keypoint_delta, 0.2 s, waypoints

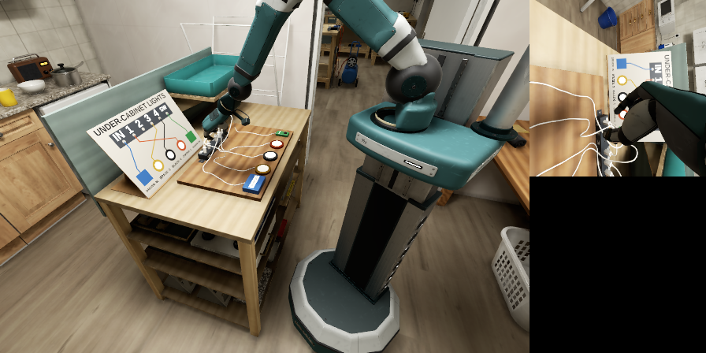R -190 463 831, -1 87 49, -96 13 -26, 20, tips 15 22 125, 15 72 125, 6 43 74. Base. Camera 644, -1 62 78, 100 2 0

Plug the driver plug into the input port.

done
